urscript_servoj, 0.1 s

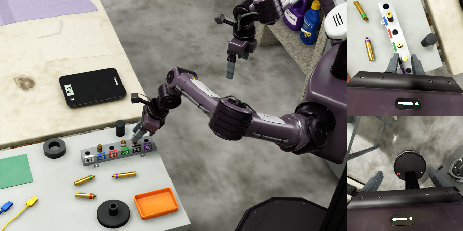R joints 148 4 -102 90 -84 57 173, 373 46 273, 0 0 -100, 0 -100 0, 110. L joints -45 135 40 103 -61 -2 166, 583 328 79, 44 21 -88, 42 -91 0, 30. Torso joints 571. Camera -92 1462 1450, 31 -65 -70, -87 -49 6
servoj([2.5784, 0.0620, -1.7852, 1.5662, -1.4624, 1.0033, 3.0161]) # right
rq_move(0) # right
servoj([-0.7815, 2.3537, 0.6928, 1.8026, -1.0665, -0.0406, 2.8958]) # left
rq_move(185) # left
set_torso([0.571])

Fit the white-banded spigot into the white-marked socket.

servoj([2.5767, 0.0619, -1.7852, 1.5667, -1.4612, 1.0016, 3.0175]) # right
servoj([-0.7468, 2.3446, 0.7301, 1.7679, -1.1254, 0.0066, 2.8538]) # left
